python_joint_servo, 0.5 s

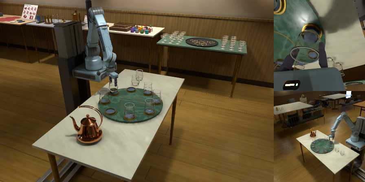R joints 44 30 6 124 -14 29 -99, 382 -259 109, 0 0 -100, -86 51 0, 61. Torso joints 485. Base. Camera 1140 -1565 827, -34 81 -47, 92 39 0
arm.servo_j([0.763, 0.531, 0.107, 2.168, -0.252, 0.513, -1.731])
arm.gripper.move(0.061)
torso.move(0.485)
base.move(0.000, 0.000, 0.000)

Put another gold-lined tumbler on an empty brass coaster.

arm.servo_j([0.754, 0.577, 0.097, 2.185, -0.249, 0.440, -1.704])
arm.gripper.move(0.072)
